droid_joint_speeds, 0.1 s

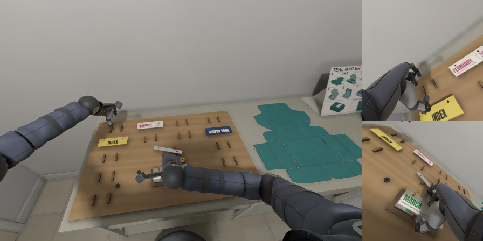R joints 32 19 -75 112 0 -91 77, 410 13 919, 0 4 -100, 100 1 0, 37, tips 15 11 113, 15 82 114, 6 43 74, -10 40 66, -22 39 59. L joints 68 39 -80 69 53 -49 40, 699 265 985, 0 -1 -100, -100 0 0, 37, tips 15 -11 113, 15 -82 114, 6 -43 75, -10 -40 66, -22 -39 59. Torso joints 839. Base. Camera 129 -10 1550, 67 -9 -73, -13 -99 0

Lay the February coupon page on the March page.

[0.25, -0.02, 0.04, 0.31, 0.25, -0.40, 0.00, 0.62, 0.000, 0.000, 0.000, 0.000, 0.000, 0.000, 0.000, 0.000, 0.000, 0.000, 0.000, 0.000, 0.000, 0.000, 0.000, 0.00, -0.36, -0.03, -0.18, -0.19, -0.08, 0.23, 0.62, 0.000, 0.000, 0.000, 0.000, 0.000, 0.000, 0.000, 0.000, 0.000, 0.000, 0.000, 0.000, 0.000, 0.000, 0.000, -0.005, 0.000, 0.000, 0.00]
